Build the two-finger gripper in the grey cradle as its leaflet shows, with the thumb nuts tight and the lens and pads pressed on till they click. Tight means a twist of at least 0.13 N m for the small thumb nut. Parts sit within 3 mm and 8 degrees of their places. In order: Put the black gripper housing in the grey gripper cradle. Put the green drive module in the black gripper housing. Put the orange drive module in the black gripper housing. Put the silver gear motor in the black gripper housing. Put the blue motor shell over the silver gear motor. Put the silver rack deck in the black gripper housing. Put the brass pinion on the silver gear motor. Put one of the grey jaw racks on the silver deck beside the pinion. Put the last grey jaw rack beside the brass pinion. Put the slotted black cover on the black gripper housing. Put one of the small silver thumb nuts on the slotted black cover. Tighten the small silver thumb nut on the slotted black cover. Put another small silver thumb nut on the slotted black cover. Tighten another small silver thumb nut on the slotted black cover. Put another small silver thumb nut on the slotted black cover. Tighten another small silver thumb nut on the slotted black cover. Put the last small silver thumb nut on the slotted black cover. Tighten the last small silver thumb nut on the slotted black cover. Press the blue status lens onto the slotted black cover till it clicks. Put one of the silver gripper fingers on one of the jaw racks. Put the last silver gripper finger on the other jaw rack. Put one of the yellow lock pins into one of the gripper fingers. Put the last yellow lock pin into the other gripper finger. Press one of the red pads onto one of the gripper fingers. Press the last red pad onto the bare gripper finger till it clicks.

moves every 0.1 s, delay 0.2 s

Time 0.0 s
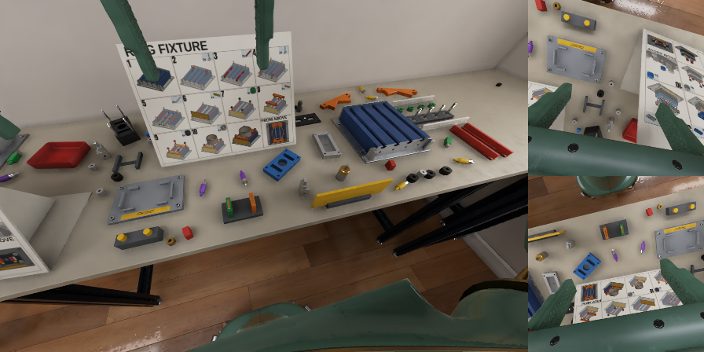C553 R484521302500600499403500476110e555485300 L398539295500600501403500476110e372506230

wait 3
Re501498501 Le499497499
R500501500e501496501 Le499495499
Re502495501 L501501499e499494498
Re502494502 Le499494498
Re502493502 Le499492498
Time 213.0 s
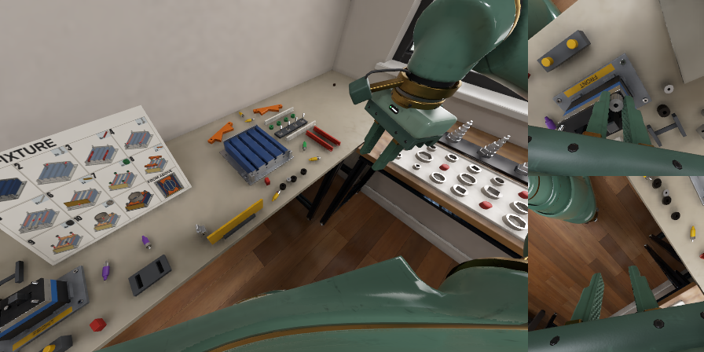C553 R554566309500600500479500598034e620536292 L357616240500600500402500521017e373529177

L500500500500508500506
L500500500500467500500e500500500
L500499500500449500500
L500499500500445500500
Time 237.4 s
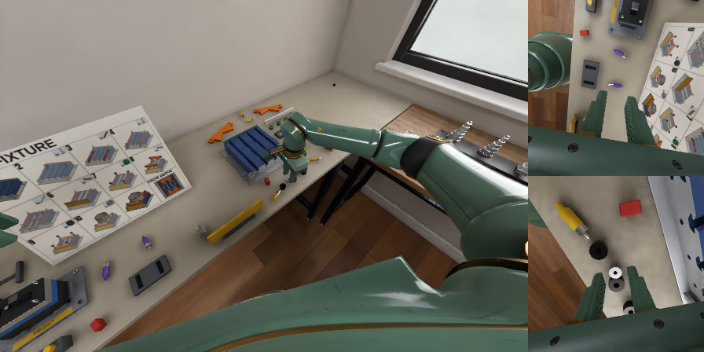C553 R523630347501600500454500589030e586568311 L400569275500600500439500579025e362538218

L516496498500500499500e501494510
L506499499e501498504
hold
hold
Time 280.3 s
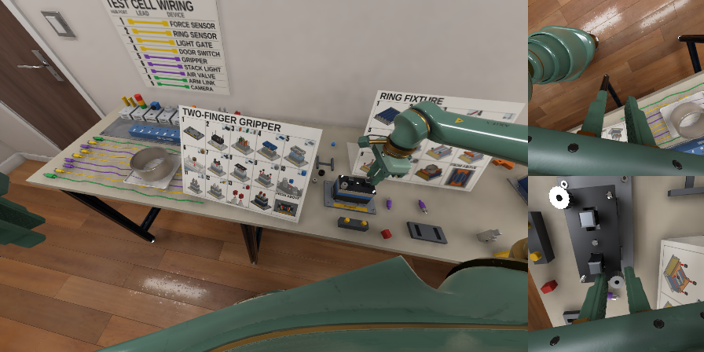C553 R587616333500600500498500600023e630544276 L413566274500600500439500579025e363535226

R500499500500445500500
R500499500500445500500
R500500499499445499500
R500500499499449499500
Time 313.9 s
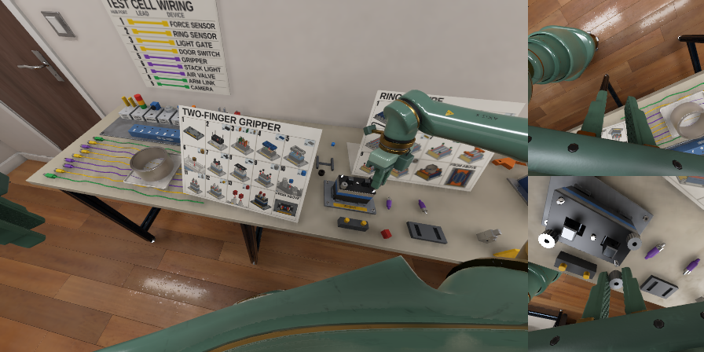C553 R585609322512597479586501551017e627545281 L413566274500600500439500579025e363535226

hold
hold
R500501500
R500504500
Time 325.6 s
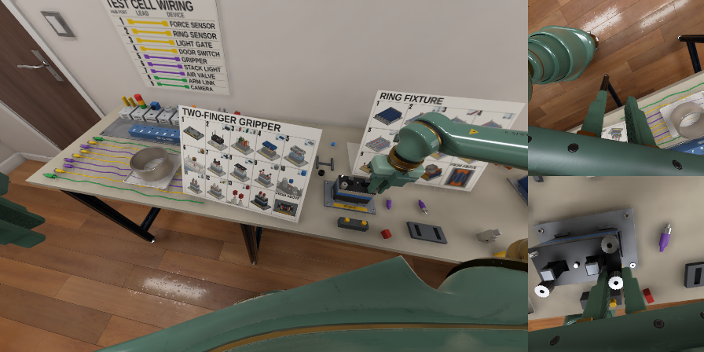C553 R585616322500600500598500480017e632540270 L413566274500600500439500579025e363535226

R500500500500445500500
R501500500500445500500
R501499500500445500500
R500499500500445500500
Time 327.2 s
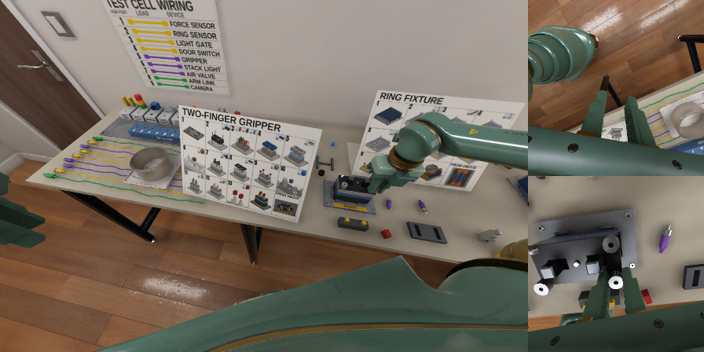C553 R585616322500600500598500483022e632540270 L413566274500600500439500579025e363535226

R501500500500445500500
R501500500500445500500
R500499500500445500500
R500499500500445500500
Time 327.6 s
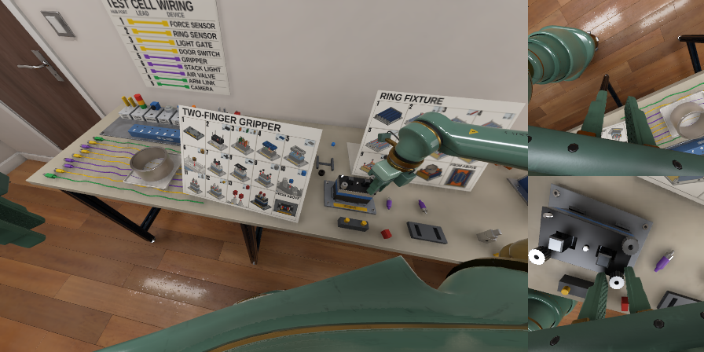C553 R585616322500600500589500545023e632540270 L413566274500600500439500579025e363535226

R500500499500453500489
R500500499500491500500
R500499500500533500500
R500499500500552500500
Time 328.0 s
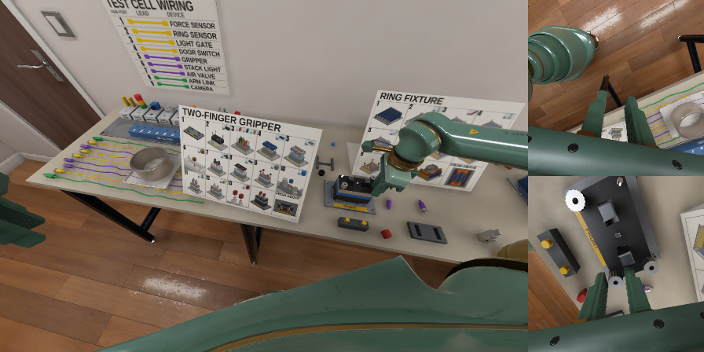C553 R585616322500600500531500595021e632540270 L413566274500600500439500579025e363535226

R500499500500555500500
R500499500500555500500
R500499500500555500500
R500499500501555500500
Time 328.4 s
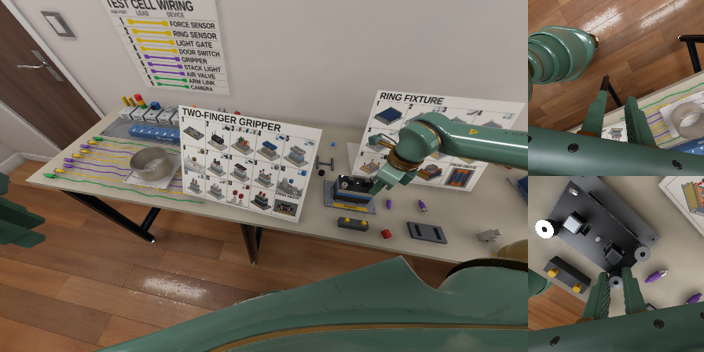C553 R585616322500600500581501558017e632540270 L413566274500600500439500579025e363535226

R500499500501547500515
R499499499500509500506
R500500499499467499500
R500500500500448499500
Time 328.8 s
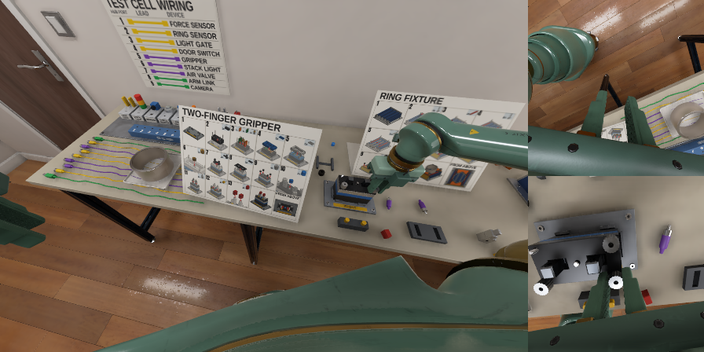C553 R585616323499600500598501483028e632540270 L413566274500600500439500579025e363535226

R500500500500445500500
R500499499500445500500
R500499500500445500500
R500500500499445500500
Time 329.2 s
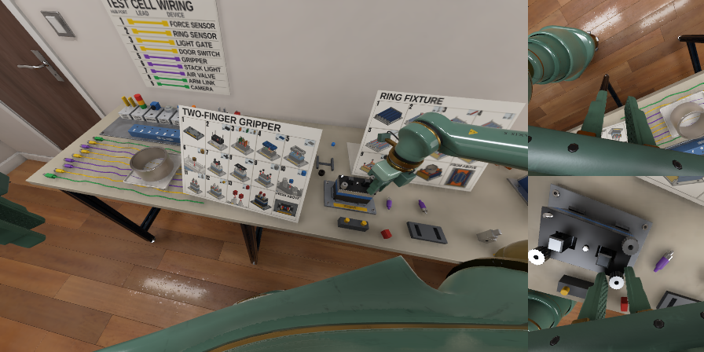C553 R585616322500600500589500545023e632540270 L413566274500600500439500579025e363535226

R500500499499449500500
R500500500500468500500
hold
hold
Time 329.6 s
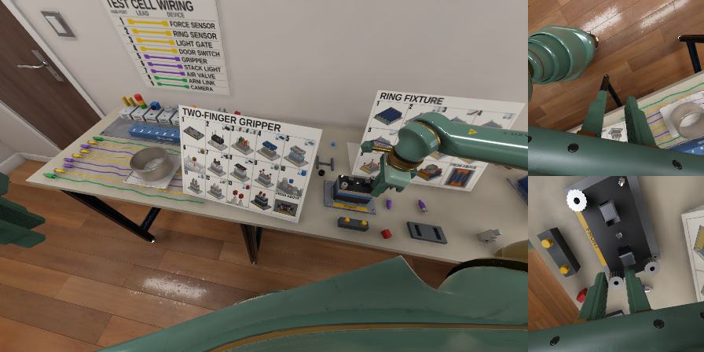C553 R585616322500600500528500596023e632540270 L413566274500600500439500579025e363535226

R500499499500500500500
hold
R500500500500504500489
R500500500500523500500
R500500500500544500500
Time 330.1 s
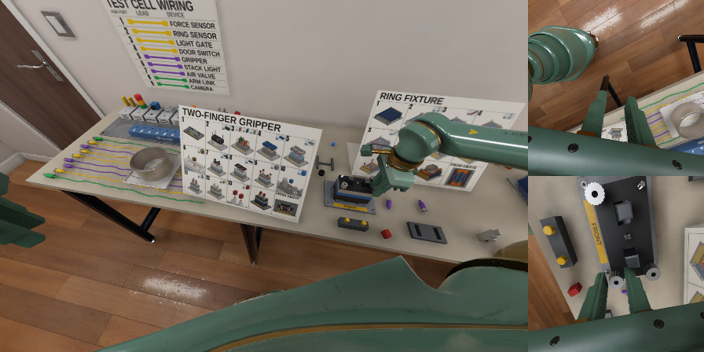C553 R585616322500600500519500598023e632540270 L413566274500600500439500579025e363535226

R500500500500554500500
R500500500501555500500
R500500500501555500500
R500500499500555500500
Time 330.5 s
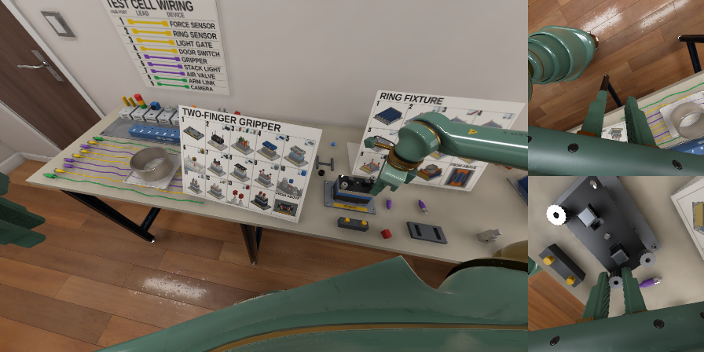C553 R585616322500600500568500573017e632540271 L413566274500600500439500579025e363535226

R500500499500555500500
R500500499500547500515
R499500499500509500506
R499499500500467500500
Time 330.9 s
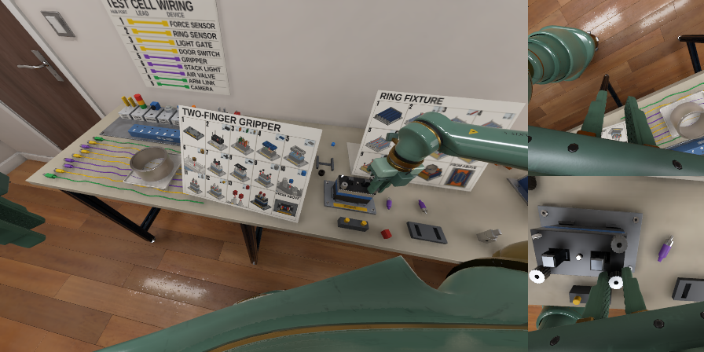C553 R585616322500600500600500499017e632540270 L413566274500600500439500579025e363535226

R500499500500448500500
R501500500500445500500
R501500500500445500500
R500499500500445500500
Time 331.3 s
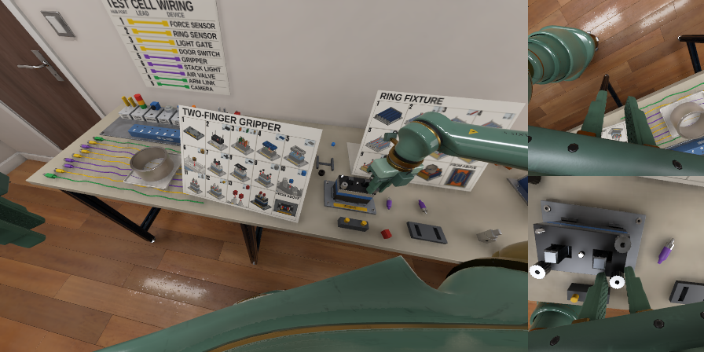C553 R585616322500600500597500525023e632540270 L413566274500600500439500579025e363535226

R500499499500445500500
R500500499500453500490
R500500500500492500500
R500500500500533500500
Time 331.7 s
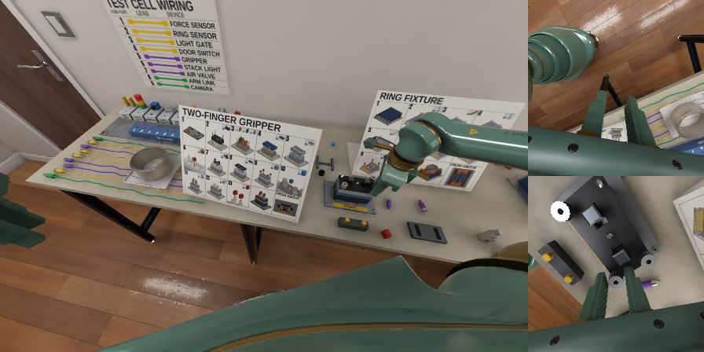C553 R585616322500600500546500589023e632540270 L413566274500600500439500579025e363535226

R500500500500551500500
R500500500500555500500
R500499500500555500495
R500499500500555500500
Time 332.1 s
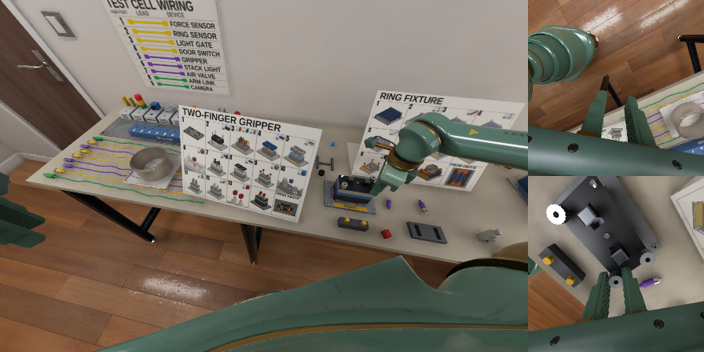C553 R585616322500600500568500574017e632540270 L413566274500600500439500579025e363535226

R500499500500555500500
R500499500501548500514
R499499500501508500506
R499499500500467500500
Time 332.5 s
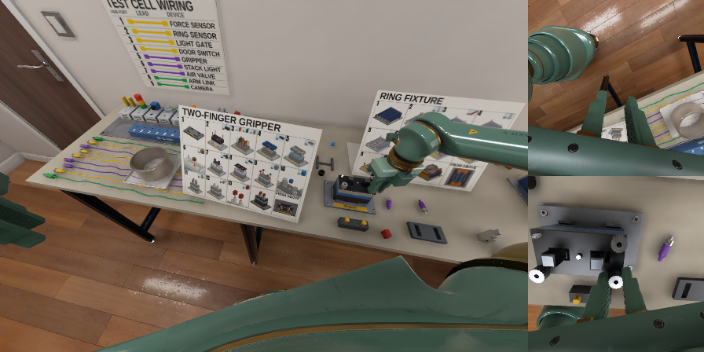C553 R585616322500600500600500499017e632540270 L413566274500600500439500579025e363535226

R500500499499448500500
R501500499500445500500
R500500500500445500500
R500500500500445500500
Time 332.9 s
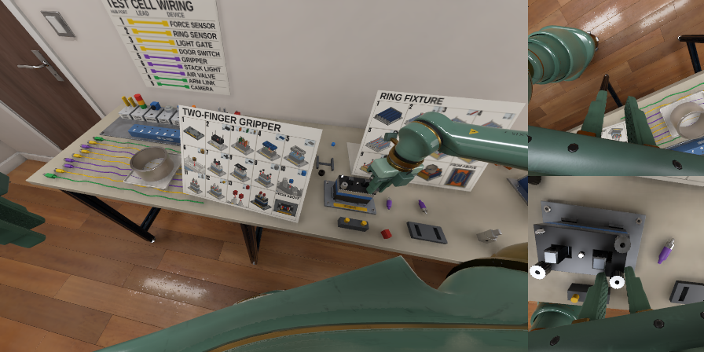C553 R585616322500600500597500525023e632540270 L413566274500600500439500579025e363535226

R500500500500445500500
R500499499500453500490
R500499499500491500500
R500500500500533500500
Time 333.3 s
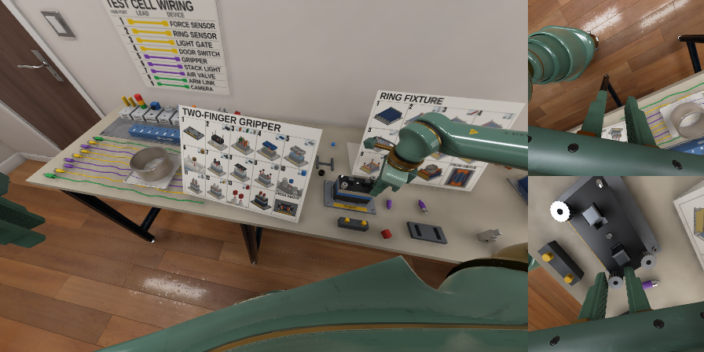C553 R585616322500600500546500589023e632540270 L413566274500600500439500579025e363535226

R500500500500552500500
R500500499500555500495
R500500499500555500500
R500499499500555500500
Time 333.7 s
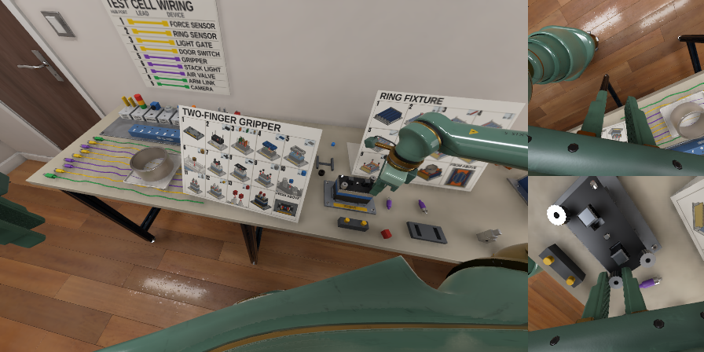C553 R585616322499600500568500574017e632540270 L413566274500600500439500579025e363535226

R500499499500555500500
R500499499500547500514
R499499499500509500506
R499499499500467500500
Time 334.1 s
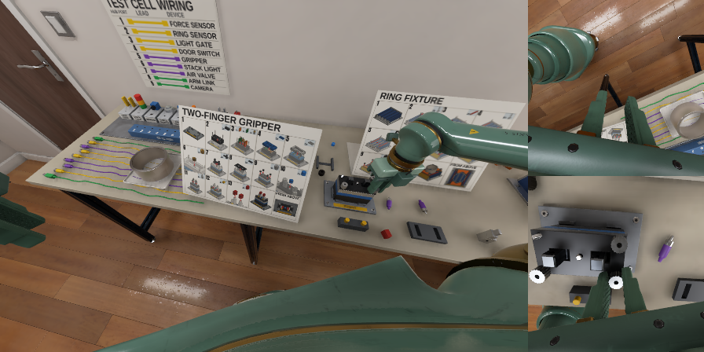C553 R585616322500600500600500499017e632540270 L413566274500600500439500579025e363535226

R500500500500448500500
R501500500500445500500
R500500500500445500500
R500500500500445500500
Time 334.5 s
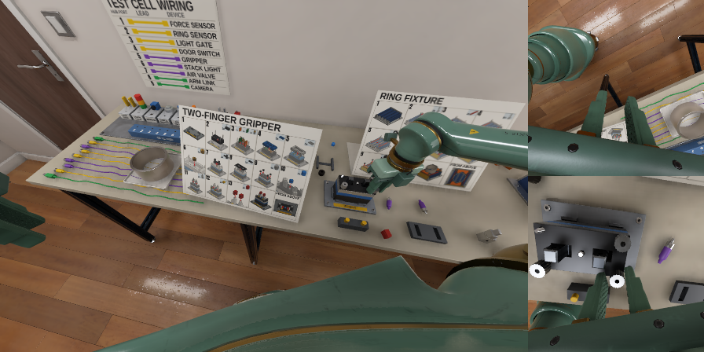C553 R585616322500600500597500526023e632540270 L413566274500600500439500579025e363535226

R500500500500445500500
R500499500500449500500
R500499500500469500500
R500500499500489500500
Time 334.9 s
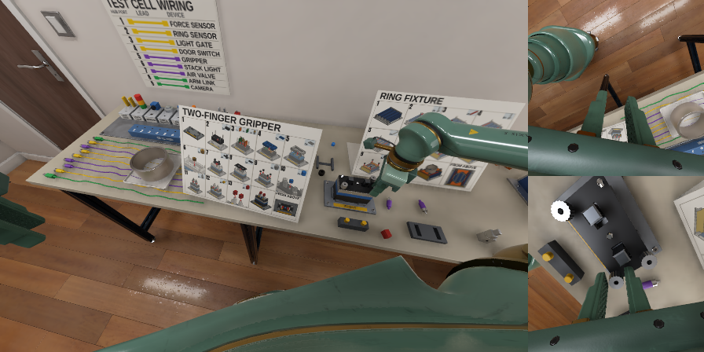C553 R585616322500600500546500589023e632540270 L413566274500600500439500579025e363535226

hold
hold
R500499500500524500490
R500499500500547500500
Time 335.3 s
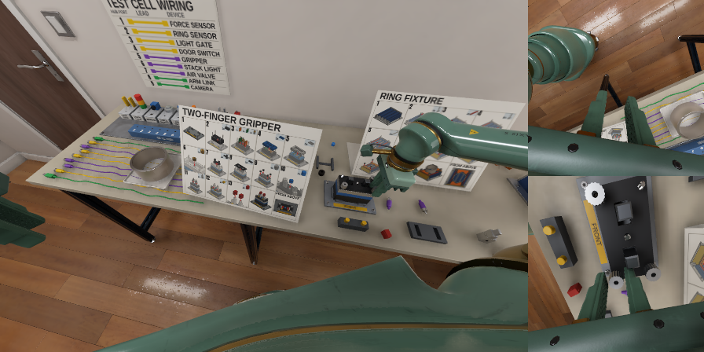C553 R585616322500600500519500598023e632540270 L413566274500600500439500579025e363535226

R500500500500554500500
R500500500500555500500
R500500500500555500495
R500500499500555500500
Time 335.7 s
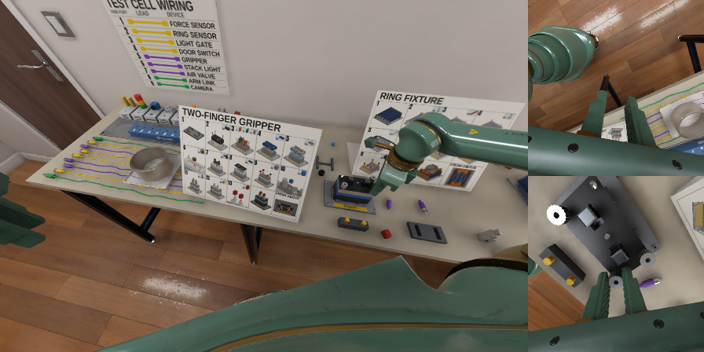C553 R585616322500600500568500574017e632540270 L413566274500600500439500579025e363535226

R500500499500555500500
R500499499500548500514
R499499499500509500506
R500500500500467500500
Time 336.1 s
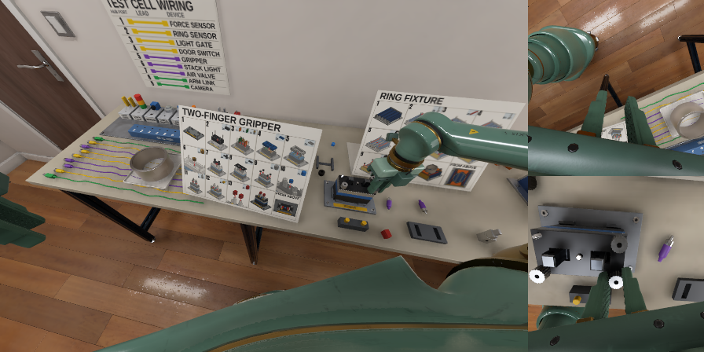C553 R585616322500600500600500499017e632540270 L413566274500600500439500579025e363535226

R500500500500448500500
R500500500500445500500
R500499500500445500500
R500499500500445500500
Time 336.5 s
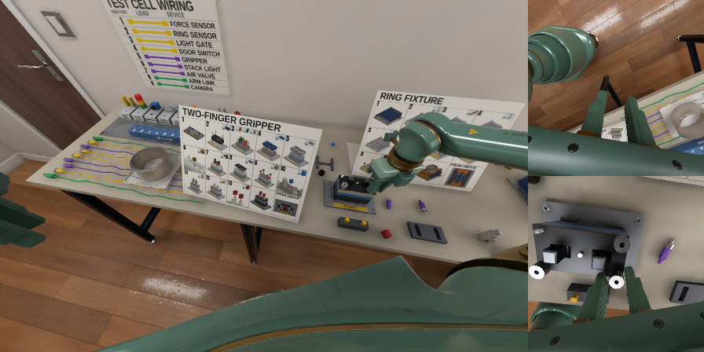C553 R585616322500600500597501525023e632540270 L413566274500600500439500579025e363535226

R500500499500445500500
R500500500500452500489
R500500500500491500500
R500500500500533500500
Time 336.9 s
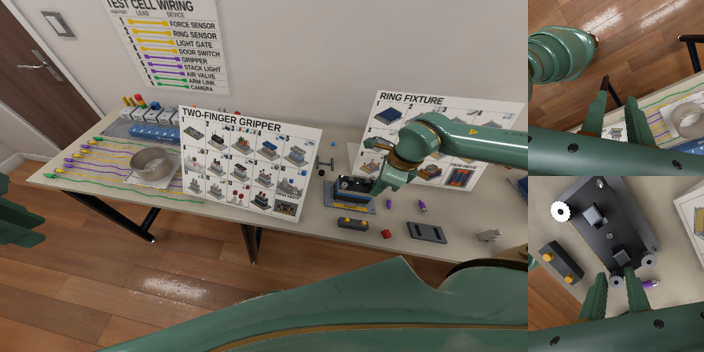C553 R585616322500600500546500589023e632540270 L413566274500600500439500579025e363535226

R500499500500552500500
R500499499500555500500
R500499499500555500500
R500499499500555500500
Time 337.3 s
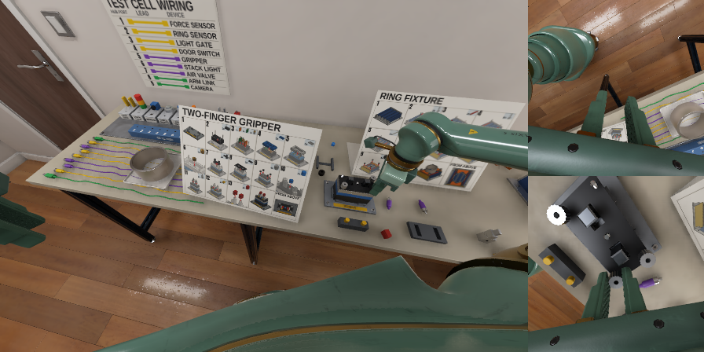C553 R585616322500600500568500574017e632540270 L413566274500600500439500579025e363535226

R500499499501555500500
R500499499501548500514
R499499499500509500506
R499500500499467500500
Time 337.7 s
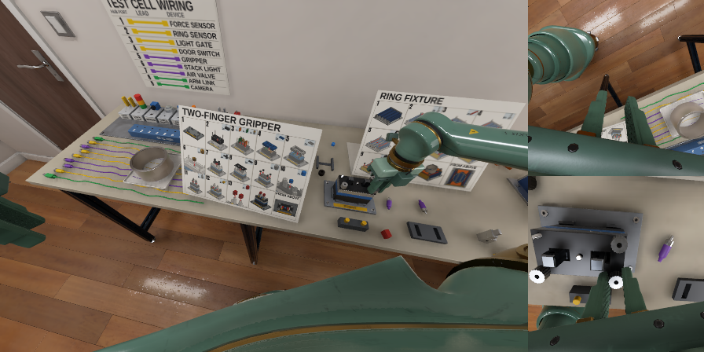C553 R585616322500600500600500499017e632540270 L413566274500600500439500579025e363535226

R500500500499448500500
R501500500500445500500
R501499500500445500500
R500499499500445500500
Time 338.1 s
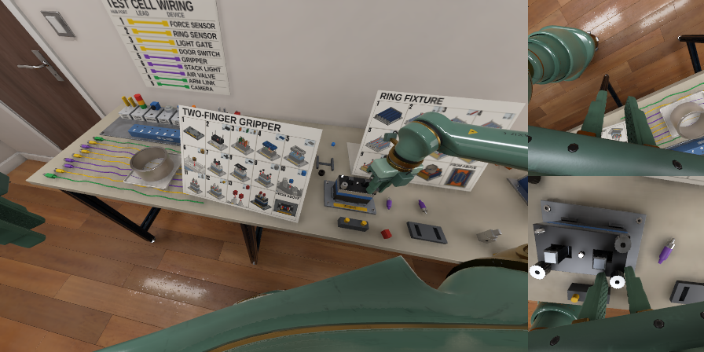C553 R585616322499600499597501525023e632540270 L413566274500600500439500579025e363535226

R500500500500445500500
R500500500500452500489
R500500500500491500500
R500499500500533500500
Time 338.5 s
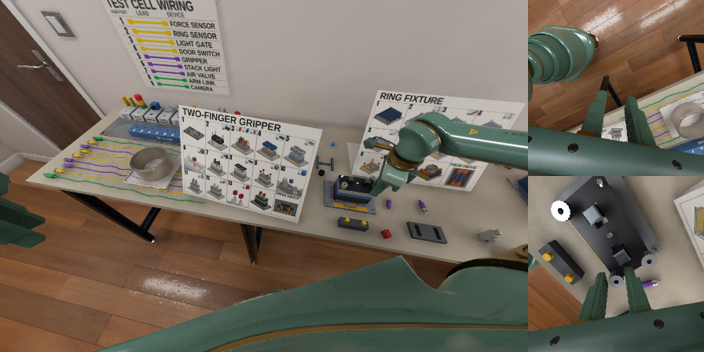C553 R585616322500600500546500589023e632540270 L413566274500600500439500579025e363535226

R500499500500552500500
R500499500501555500500
R500499499501555500500
R500499499500555500500
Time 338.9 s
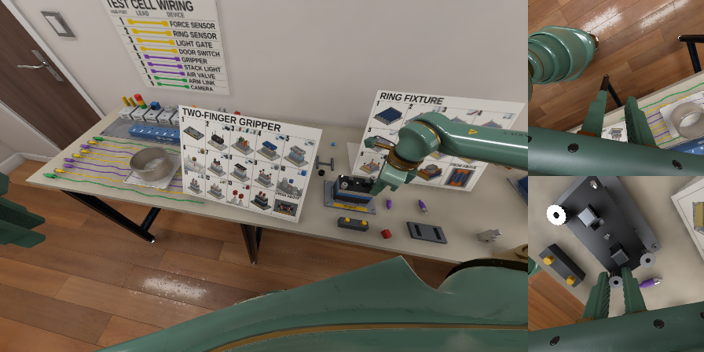C553 R585616322500600499568501574017e632540270 L413566274500600500439500579025e363535226

R500499499500555500500
R499499499500548500514
R499499499500509500506
R500500499500467500500
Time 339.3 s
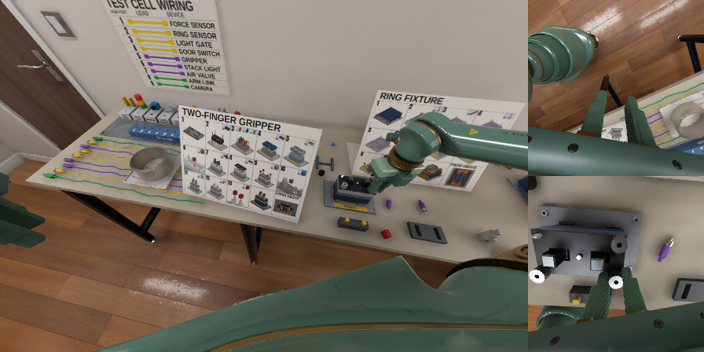C553 R585616322500600500600500499017e632540270 L413566274500600500439500579025e363535226

R501500500500448500500
R500500500500445500500
R500499500500445500500
R500499500500445500500
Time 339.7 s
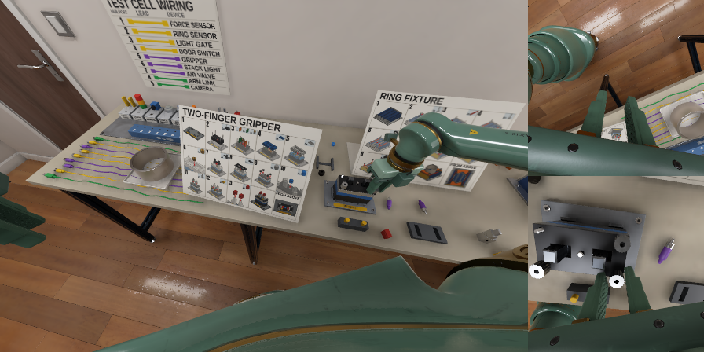C553 R585616322499600500597501525023e632540270 L413566274500600500439500579025e363535226

R500500500500445500500
R500500500500449500500
R500500500500468500500
hold
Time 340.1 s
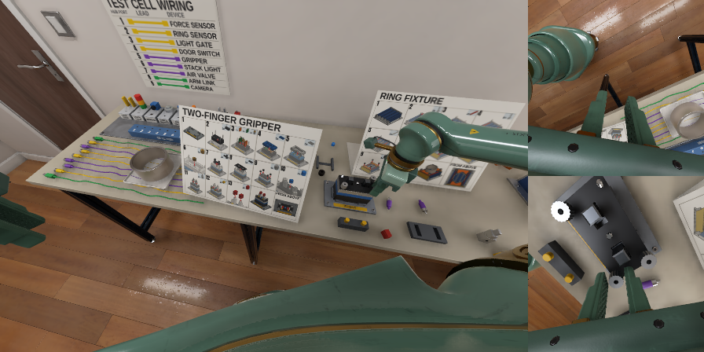C553 R585616322499600500546500589023e632540270 L413566274500600500439500579025e363535226

hold
hold
R500499499500523500490
R500499499500546500500
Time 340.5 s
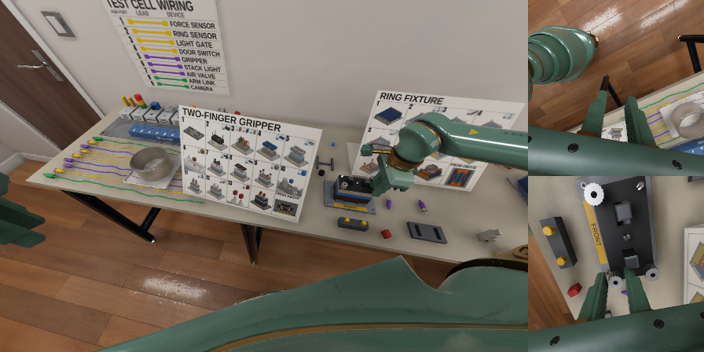C553 R585616322499600500519500598023e632540270 L413566274500600500439500579025e363535226

R500499500500554500500
R500499499500555500500
R500499499500556500495
R500499499500555500500
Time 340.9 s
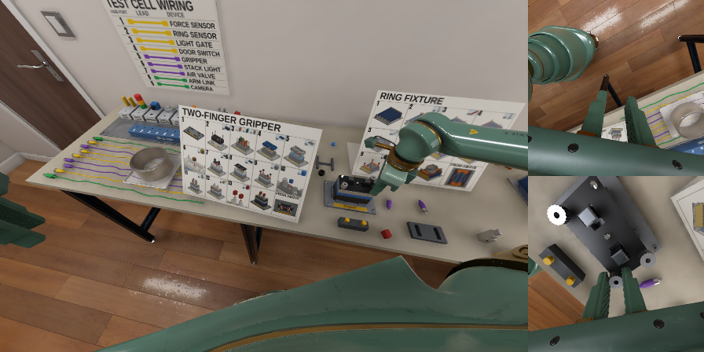C553 R585616322499600500568500574017e632540270 L413566274500600500439500579025e363535226

R500499499500555500500
R500499499500548500515
R499499499500508500506
R499499500500467500500
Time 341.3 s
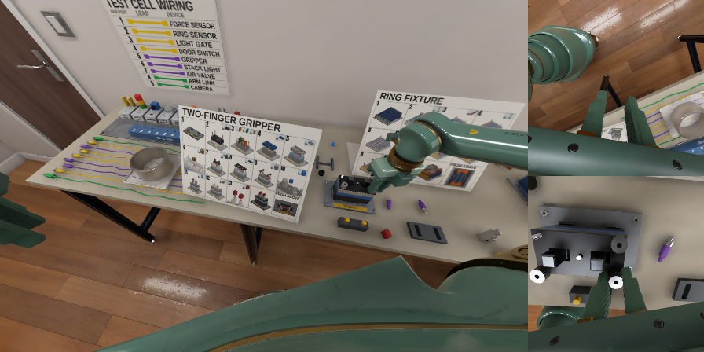C553 R585616322499600500600501498017e632540270 L413566274500600500439500579025e363535226

R500500500500448500500
R501500500500445500500
R500500499500445500500
R500500500500445500500
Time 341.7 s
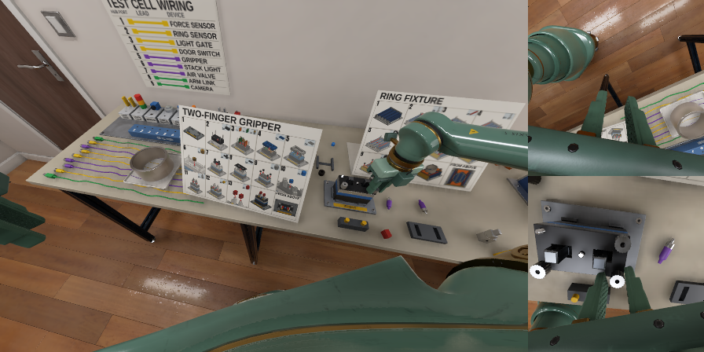C553 R585616322499600500597501525023e632540270 L413566274500600500439500579025e363535226

R500499500500445500500
R500499500500453500490
R500500500500491500500
R500500500500533500500
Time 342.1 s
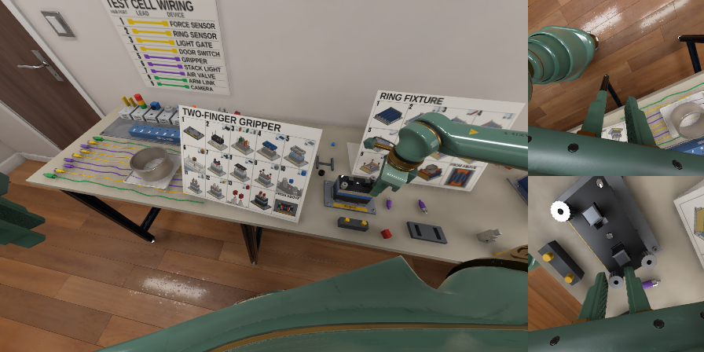C553 R585616322499600500546500589023e632540270 L413566274500600500439500579025e363535226

R500500500500552500500
R500500499500555500500
R500500499500555500495
R500500499500555500500
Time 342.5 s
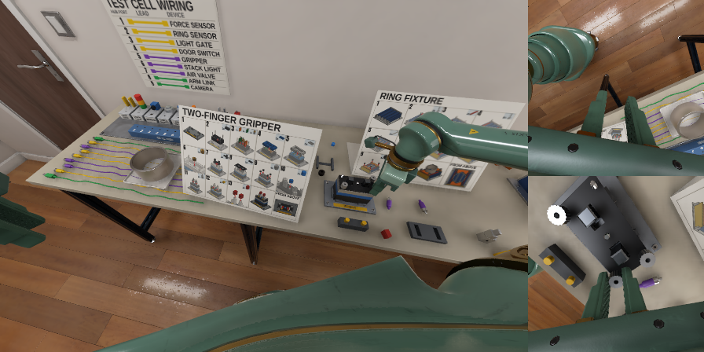C553 R585616322500600500568500573017e632540270 L413566274500600500439500579025e363535226

R500500499500555500500
R499500499500547500514
R499500499500509500506
R499500499500467500500
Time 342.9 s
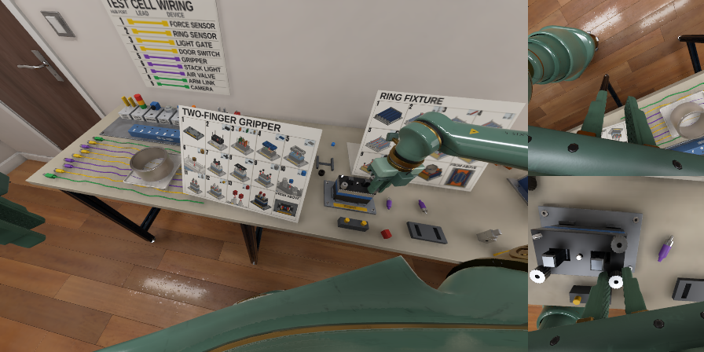C553 R586616322500600500600500499017e632540270 L413566274500600500439500579025e363535226

R500499500500448500500
R501499500500445500500
R500500500500445500500
R500500500500445500500
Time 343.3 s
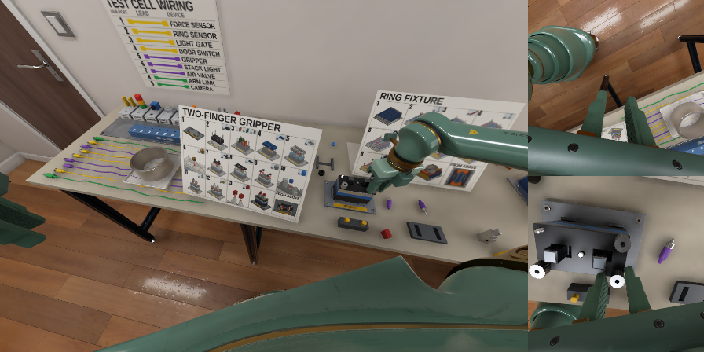C553 R585616322500600500597500525023e632540270 L413566274500600500439500579025e363535226

R500500500500445500500
R500499500500453500489
R500499499500491500500
R500500499500533500500
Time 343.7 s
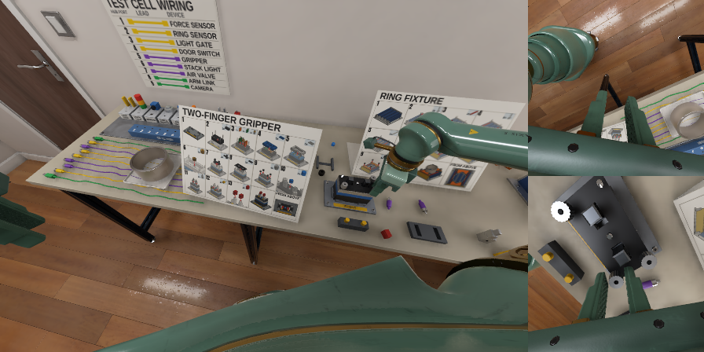C553 R585616322500600500546500589023e632540270 L413566274500600500439500579025e363535226

R500500500500552500500
R500500499500555500500
R500500499500555500500
R500500499500555500500
